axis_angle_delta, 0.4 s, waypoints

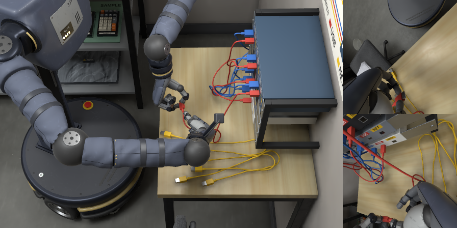R 551 -66 114, -77 58 -28, 56 39 -73, 12, tips 14 28 125, 15 65 125, 7 44 75, -10 40 66, -21 39 59. L 505 -32 98, 76 6 -64, 56 44 70, 4, tips 15 -33 106, 19 -59 109, 7 -45 62, -10 -43 56, -22 -42 51. Camera 886 -827 1394, -26 49 -84, 90 43 -3

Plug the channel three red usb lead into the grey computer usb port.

right gripper: 1.2; thumb: 0.0 0.0 0.0; index: 0.0 0.0 0.0; middle: 0.0 0.0 0.0; little: 0.0 0.0 0.0
left position: 0.5 0.2 -0.2; rotation: 0.67 -0.74 0.07 8.8; gripper: 0.0; thumb: 0.1 -0.7 -0.4; index: 0.1 0.8 -0.4; middle: 0.0 0.1 0.0; ring: 0.0 0.0 0.0; little: 0.0 0.0 0.0
